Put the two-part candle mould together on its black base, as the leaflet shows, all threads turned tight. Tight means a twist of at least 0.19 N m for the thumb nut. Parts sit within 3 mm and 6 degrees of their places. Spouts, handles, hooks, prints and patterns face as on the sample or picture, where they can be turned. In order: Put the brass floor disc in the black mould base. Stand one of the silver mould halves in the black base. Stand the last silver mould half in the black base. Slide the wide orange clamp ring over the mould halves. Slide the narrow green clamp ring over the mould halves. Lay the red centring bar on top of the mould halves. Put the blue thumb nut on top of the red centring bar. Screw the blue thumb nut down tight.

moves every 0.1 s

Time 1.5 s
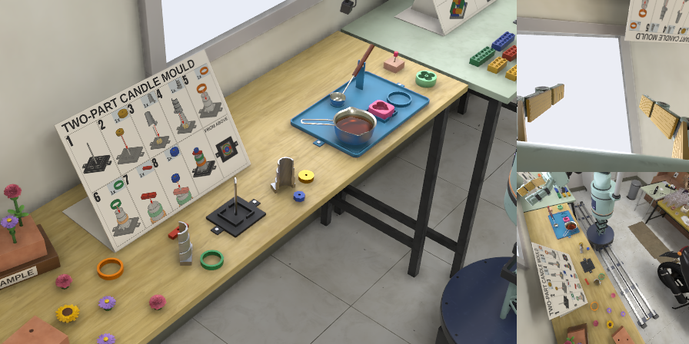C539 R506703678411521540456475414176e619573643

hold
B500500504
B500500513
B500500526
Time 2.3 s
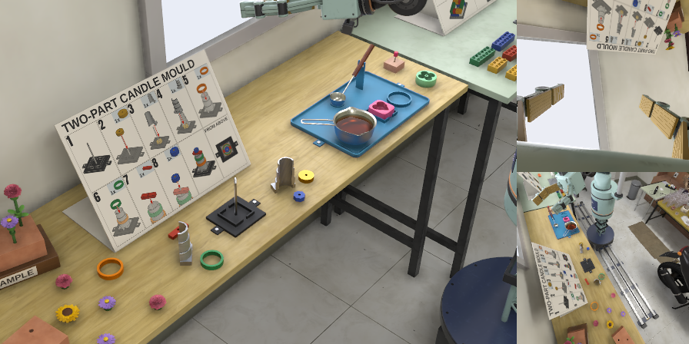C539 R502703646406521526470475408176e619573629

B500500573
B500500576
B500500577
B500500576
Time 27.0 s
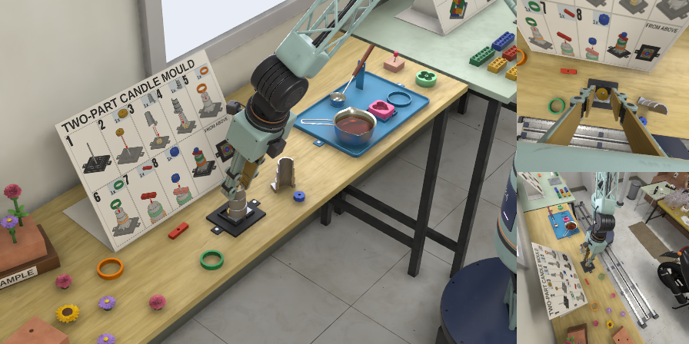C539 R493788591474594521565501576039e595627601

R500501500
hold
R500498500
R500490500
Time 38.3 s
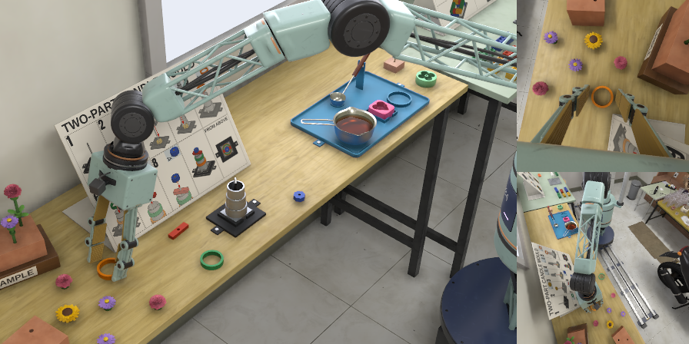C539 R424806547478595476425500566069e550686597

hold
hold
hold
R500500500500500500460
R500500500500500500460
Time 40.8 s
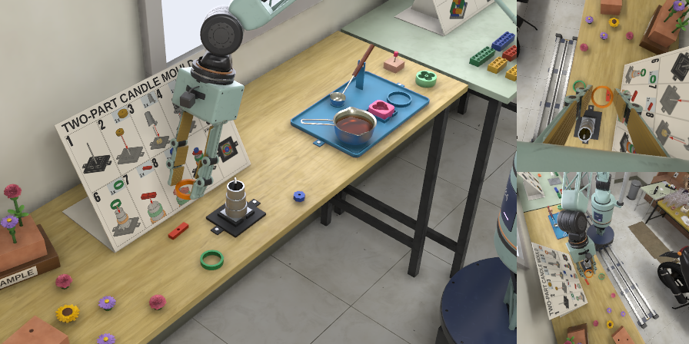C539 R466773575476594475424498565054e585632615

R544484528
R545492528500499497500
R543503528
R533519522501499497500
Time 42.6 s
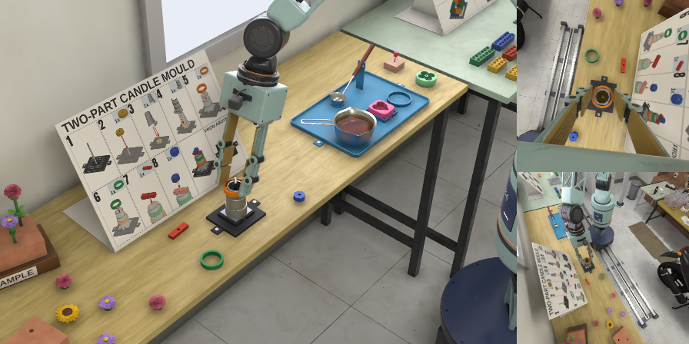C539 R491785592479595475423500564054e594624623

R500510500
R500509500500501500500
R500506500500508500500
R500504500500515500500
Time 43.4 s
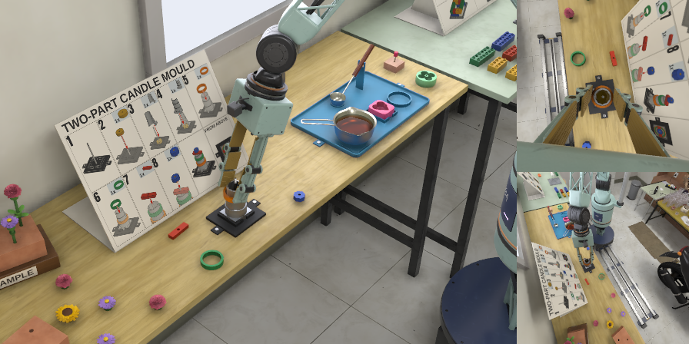C539 R491789592471594483450500586054e594624620

R500504500501519500500
R500505500501518500500
R500504500500512500500
hold
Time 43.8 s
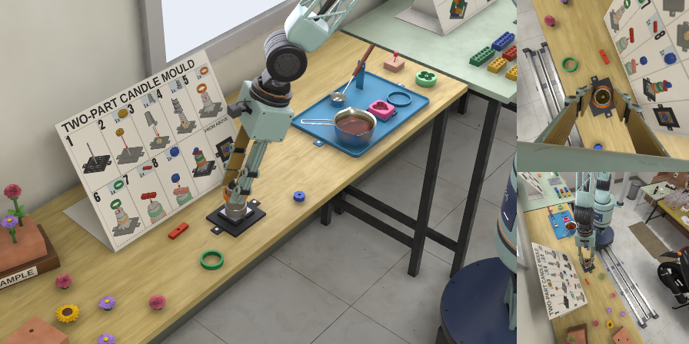C539 R491790592468594489467500595054e596623616

hold
R500507500
R500511500501500499500
R500515500
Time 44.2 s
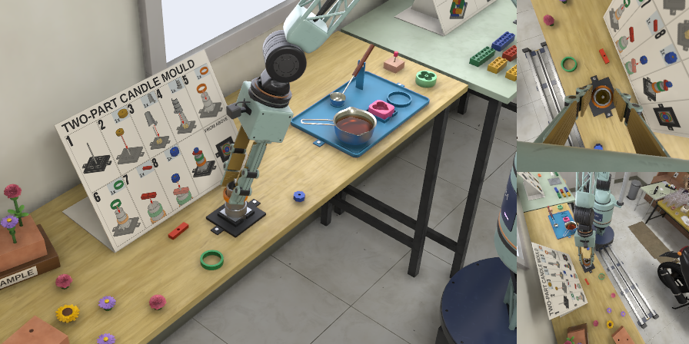C539 R491790592469594490468500595054e595623616

R499518500
R500518500
R500518500
R500518500
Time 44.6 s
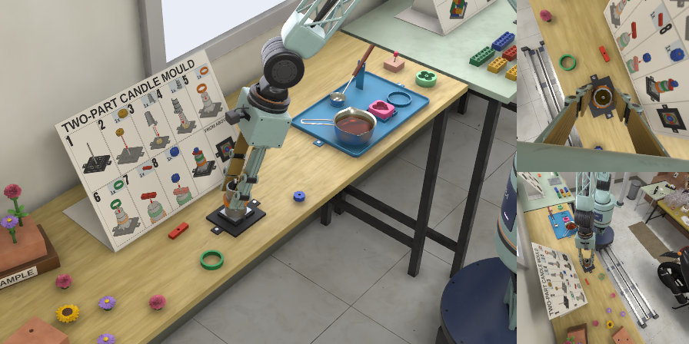C539 R491794592469595490468500595054e593625616

R500518500
R500515500
R500510500
R500506500
R500502500
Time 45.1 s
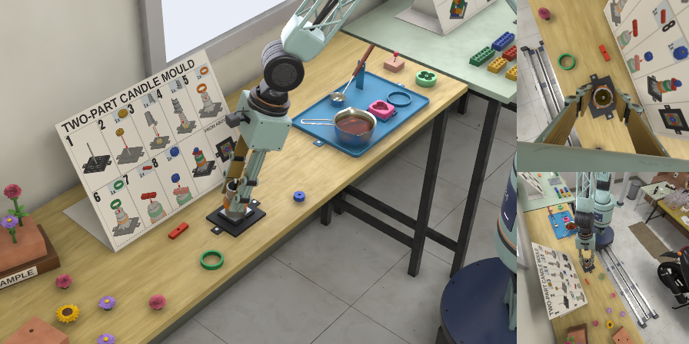C539 R491796592469595490468500595054e592626616

R500501500
hold
hold
R500501500500500500517
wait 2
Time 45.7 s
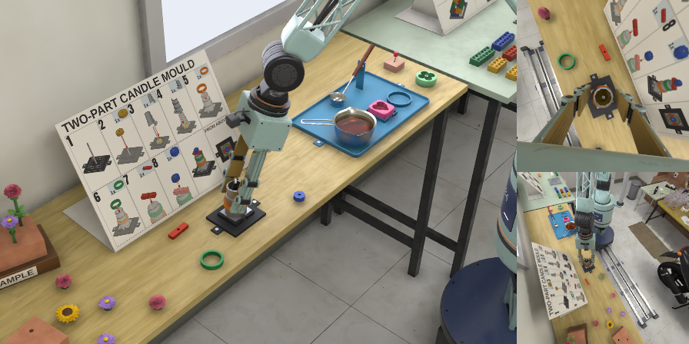C539 R491796592469595490468500595070e592626616

hold
hold
hold
R500495500
R500485500
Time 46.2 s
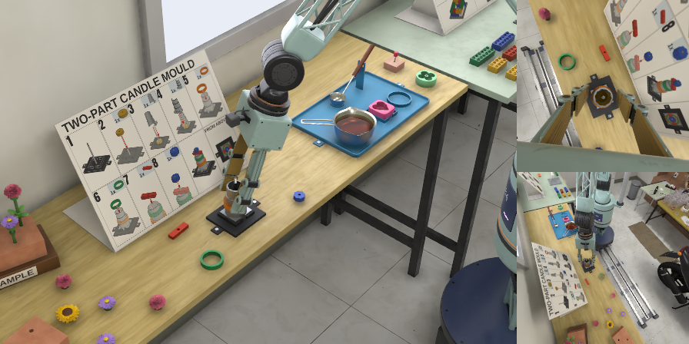C539 R491795592469595490468500595072e592626616

R499471499
R498458497
R497453490
R494455480
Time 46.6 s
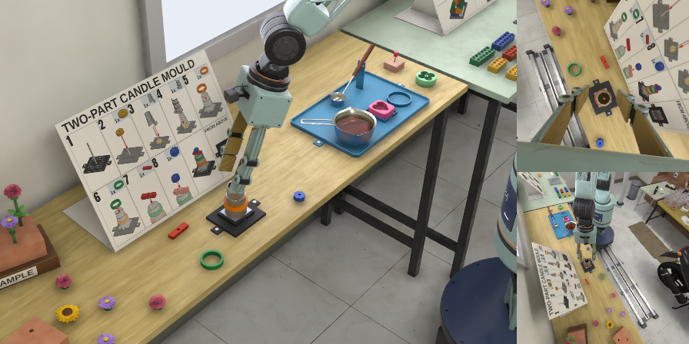C539 R490777589469594489468500595072e601619617

R489470468
R485491459
R484511454
R484525455
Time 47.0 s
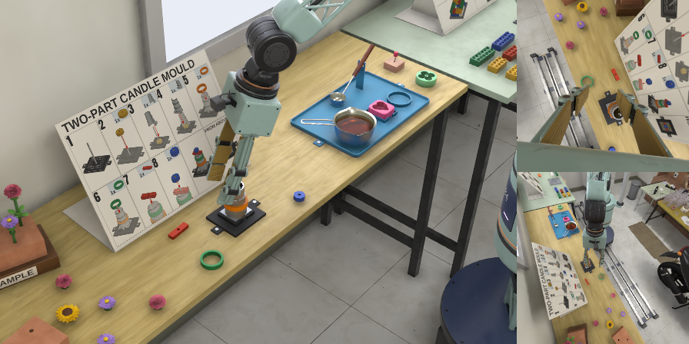C539 R484774572470595490468499595072e600621609

R486532458
R488538462
R490540470
R493540479
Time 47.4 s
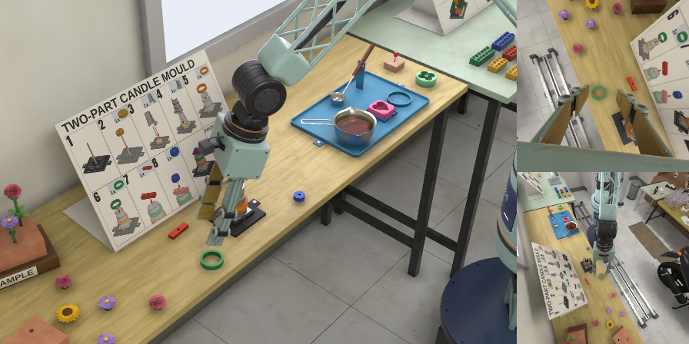C539 R479790557470595491468499595072e590632598

R496534488
R499525494
R501515498
R500506500499500501500
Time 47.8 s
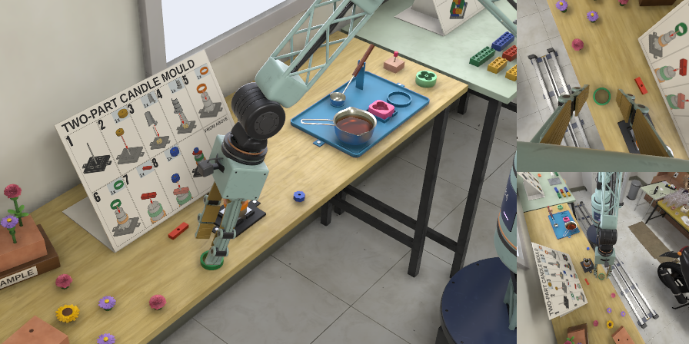C539 R479799555469595490468500595072e585638594

hold
hold
hold
R500510500500500500492
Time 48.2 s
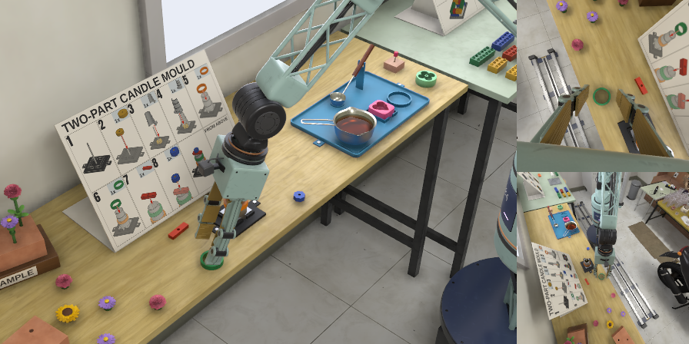C539 R479799555469595490468500595072e585638594

R500518500
R500520500
R501514500
hold
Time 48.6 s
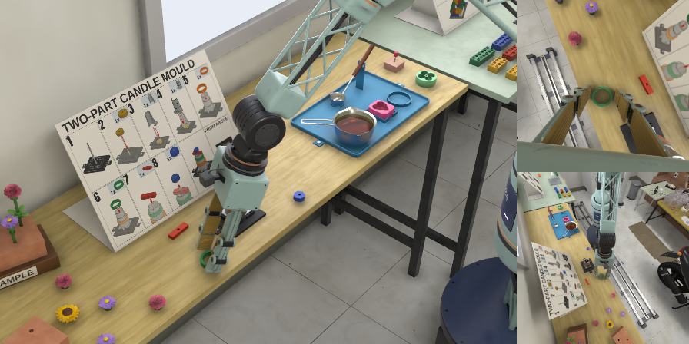C539 R479806555469595490468500595064e582641593

R500502500
hold
hold
R500501500500500500460
R500500500500500500460
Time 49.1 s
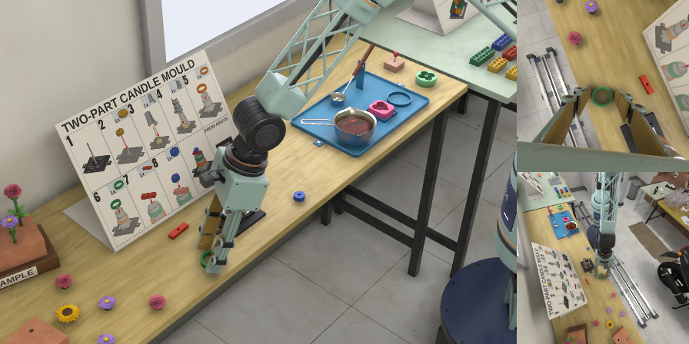C539 R479806555469595490468500595064e582642593

R500500500500500500460
R500500500500500500460
R500500500500500500490
R500500500500500500490
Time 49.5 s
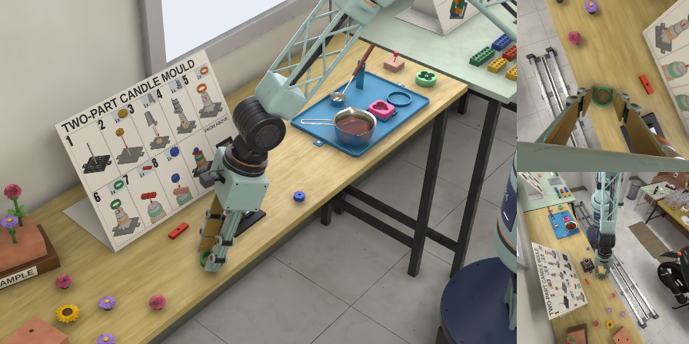C539 R479806555469595490468500595050e582642593

R500498500500500500490
R500489500500502500500
R501476501500504500500
R502461505500508500500
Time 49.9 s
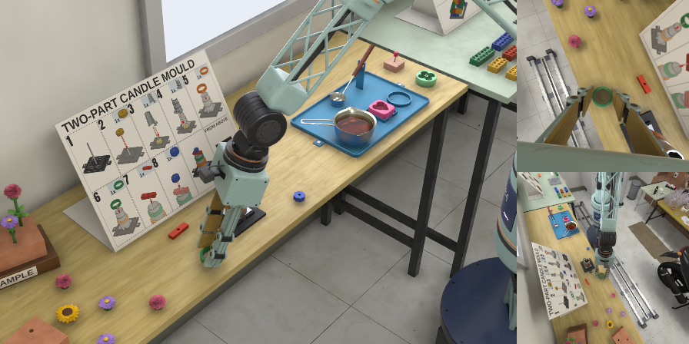C539 R479802555468594490471500596049e584639594

R503453511500512500500
R507450520500514499500
R510454529501514499500
R512463538501514499500
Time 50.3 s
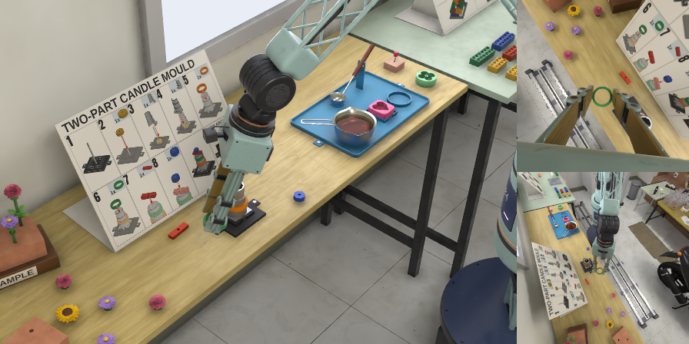C539 R482781563467594496489501599049e595627599

R514470544501515499500
R516480549501515499500
R517489550501514499500
R515506543502514499500
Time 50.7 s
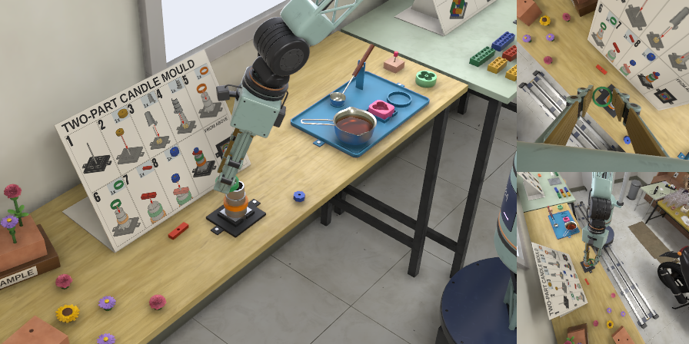C539 R487772580467594501507502600049e604618608

R511521532502512499500
R505525518502508499500
R502520508502505499500
R501511501
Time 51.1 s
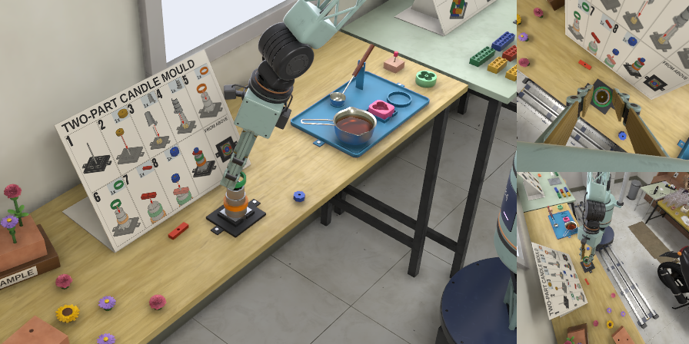C539 R491779592468594507522501598049e601620610

hold
hold
hold
hold
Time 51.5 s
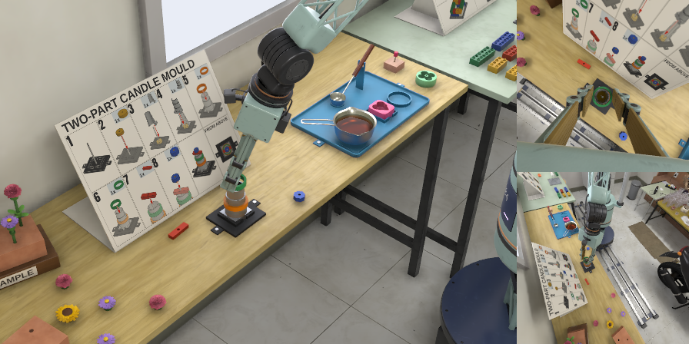C539 R491781592468594508523500597049e601621609

hold
hold
R500502500
R500504500499499500500
R500505500499492500500
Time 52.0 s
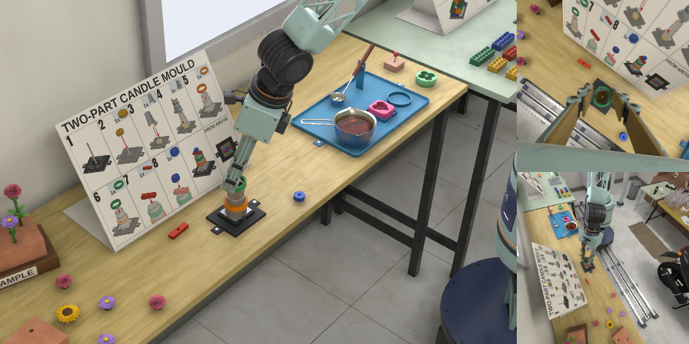C539 R491782592468595507521500598049e600621609

R500504500500485500500
R500503500500482500500
R500503500499481500500
R500503500499481500500
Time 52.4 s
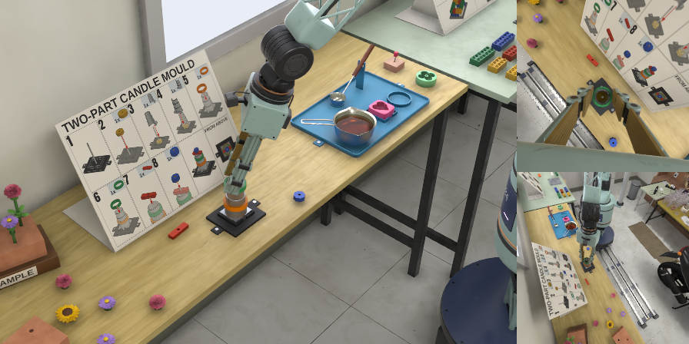C539 R491783592467594498494500600049e600620613

R500503500499481500500
R500504500500481500500
R500505500500483500500
R500504500500489499500
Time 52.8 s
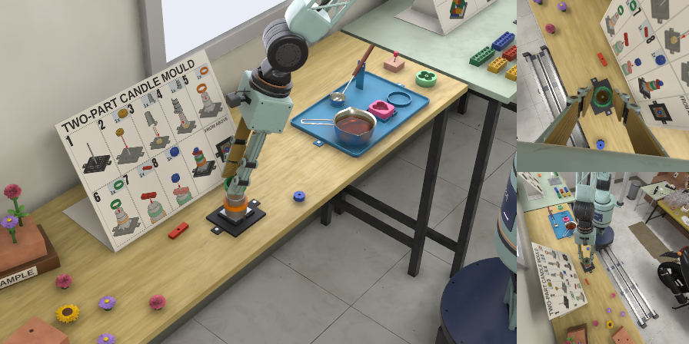C539 R491783592468594490470500595049e599620617

R500504500
hold
hold
R500508500
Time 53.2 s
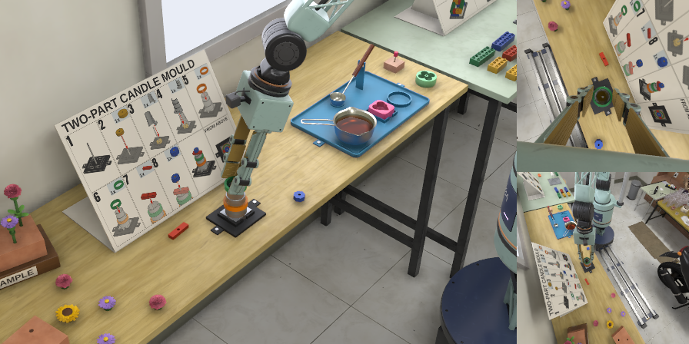C539 R491783592469594489468500595049e599620617

R500513500500500500500
R500517500
R500519500
R500520500
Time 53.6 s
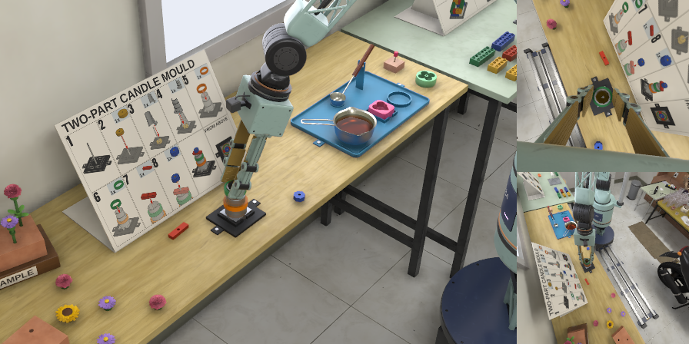C539 R491787592469594489467500595049e597622617

R500520500
R500516500
R500510500
R500506500
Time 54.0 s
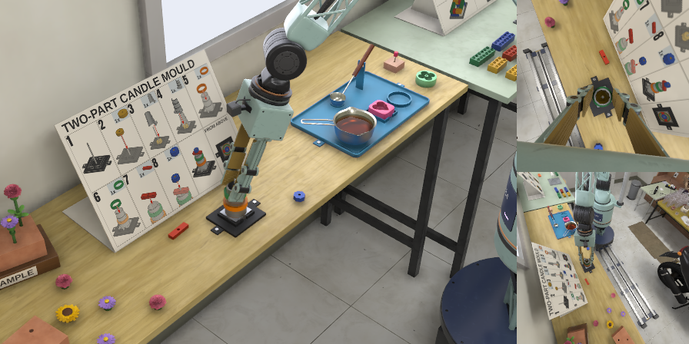C539 R491789592468594489468500595049e596623617

R500502500
R500501500
hold
hold
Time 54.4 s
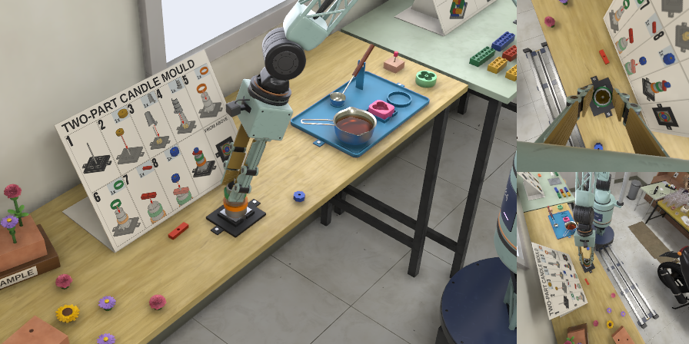C539 R491789592469594489468500595049e596623617

R500501500500500500517
hold
hold
hold
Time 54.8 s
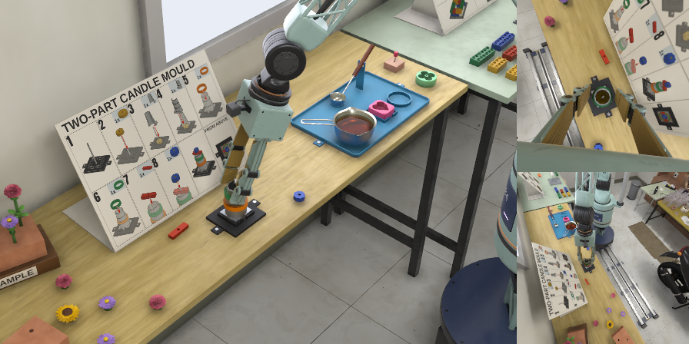C539 R491789592469594489468500595067e596623617

hold
hold
R500494500
R499483499500499500500
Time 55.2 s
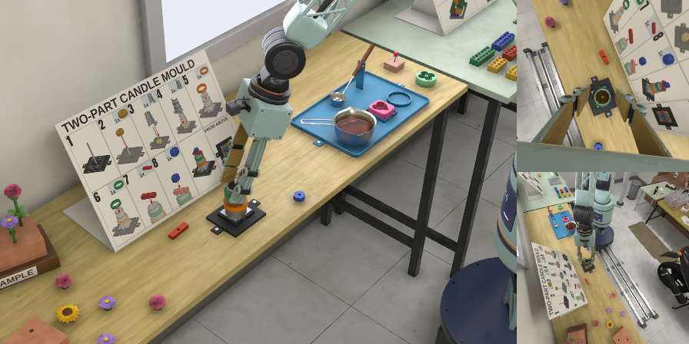C539 R491787592469594489467500595067e597622617

R490477496500494500500
R474481490500487500500
R459491485499482500500
R454500482499481501500
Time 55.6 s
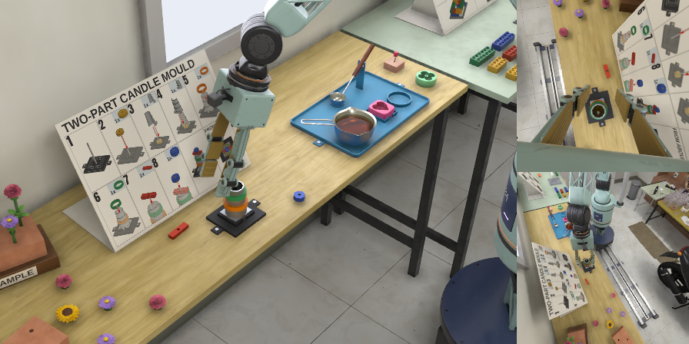C539 R481780588471595485453500588067e594624617

R453511482498481502500
R456520483498480502500
R463528486498481502500
R474534489498483503500
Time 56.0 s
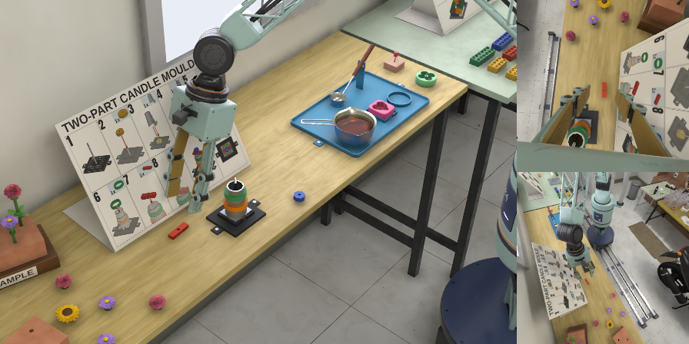C539 R462789580478594476427501569067e578639617

R484533493498487503500
R493526497498492503500
R498515499498496502500
hold
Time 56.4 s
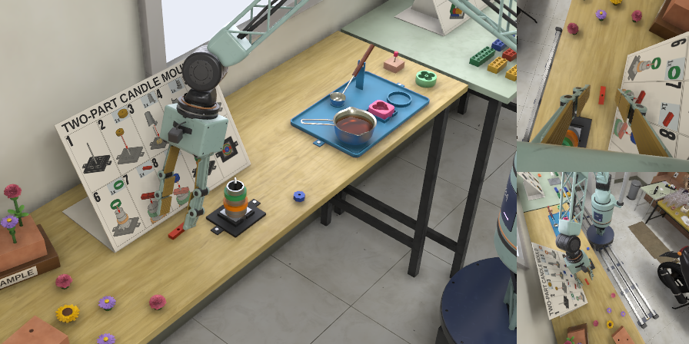C539 R459799579479594471420501560067e570648617

R500502500
R501500500500500501500
hold
hold
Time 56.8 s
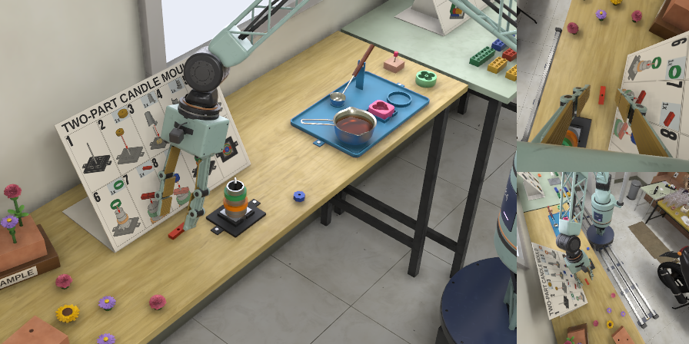C539 R459799579478593471420500560067e570648617

R500509500500500500461
R500518500
R500521500
R500514500
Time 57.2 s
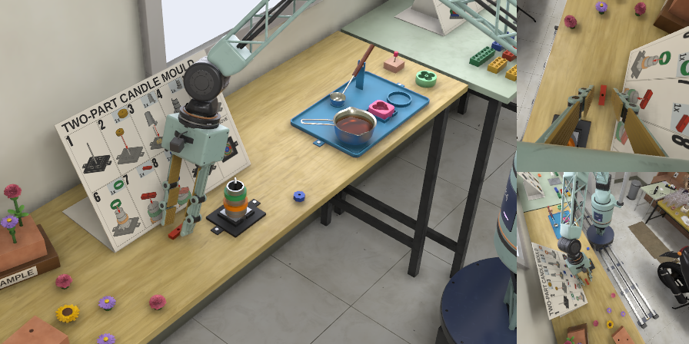C539 R459805579479593471420500560038e567651617

hold
R500502500
hold
hold
R500500500500500500482
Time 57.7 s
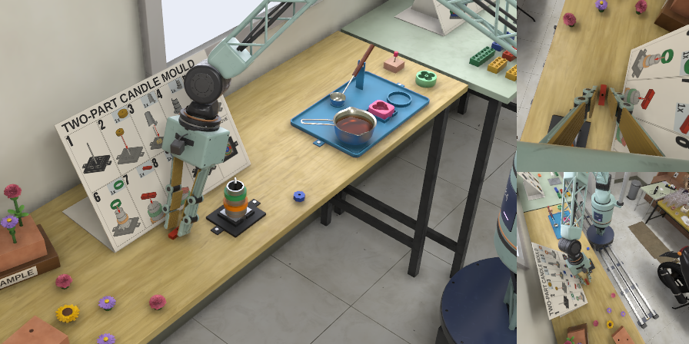C539 R459806579479593471420500560028e567651617

hold
hold
hold
hold
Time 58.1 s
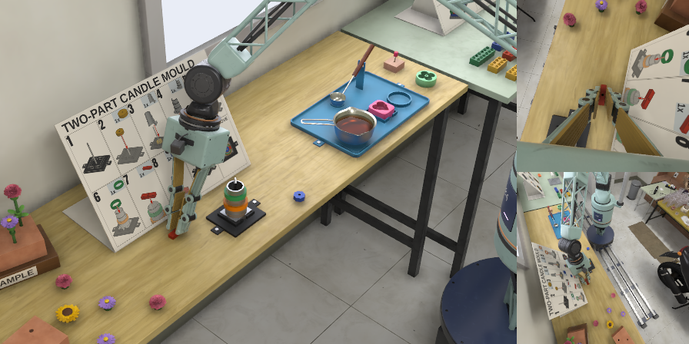C539 R459806579479593471420500560014e567651617

hold
R500499500500500500495
R501491500
R503480501
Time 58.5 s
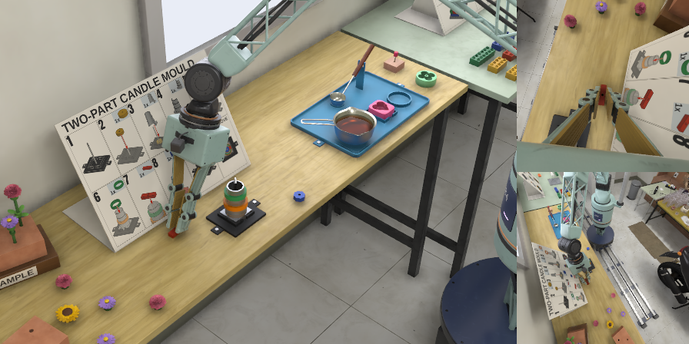C539 R460804579478593471420500560014e568650617

R511468504500501500500
R519461508500502499500
R527457510500502499500
R529459512
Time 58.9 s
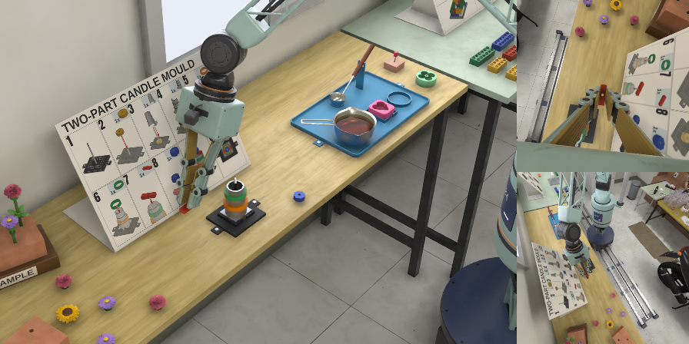C539 R468787583476593471422499563014e578638619

R531462512501501498500
R533463513500502498500
R536465513500502498500
R536471514
